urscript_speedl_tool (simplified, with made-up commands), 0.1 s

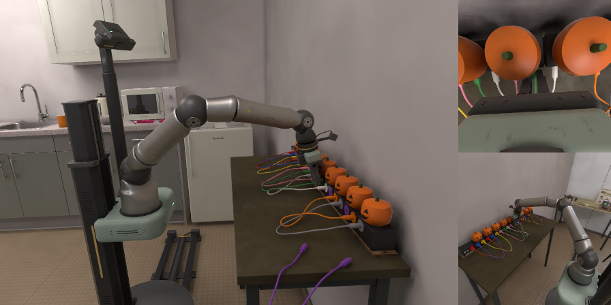R 293 369 922, 25 97 0, 1 0 -100, 10. Base. Camera 418, -1 26 97, 100 5 0

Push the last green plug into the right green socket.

speedl(in_tool([-0.001, 0.003, 0.000, 0.00, 0.00, 0.00]), a=5)
rq_move(255)
set_base([0.000, 0.000, 0.00])
